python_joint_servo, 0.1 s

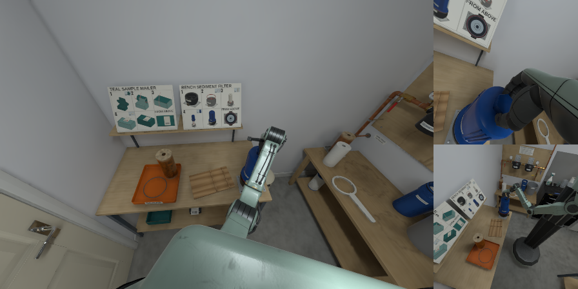R joints 104 38 85 6 -87 -8, -50 -691 383, 1 0 -100, -8 -100 0, 47, tips 20 23 149, 28 91 150, 5 89 149, -16 88 146. Torso joints 799. Base. Head -75 46. Camera 52 -75 1020, 19 -67 -72, -96 -27 0
arm.servo_j([1.816, 0.666, 1.484, 0.109, -1.518, -0.135])
arm.gripper.move(0.047)
arm.move_thumb(0.020, 0.023, 0.149)
arm.move_index(0.028, 0.091, 0.150)
arm.move_middle(0.005, 0.089, 0.149)
arm.move_ring(-0.016, 0.088, 0.146)
torso.move(0.799)
base.move(0.000, 0.000, 0.000)
head.move(-1.301, 0.801)

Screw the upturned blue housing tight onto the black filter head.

arm.servo_j([1.742, 0.657, 1.493, -0.144, -1.520, 0.206])
arm.gripper.move(0.033)
arm.move_thumb(0.023, 0.046, 0.144)
arm.move_index(0.027, 0.082, 0.148)
arm.move_middle(0.005, 0.087, 0.148)
head.move(-1.298, 0.802)
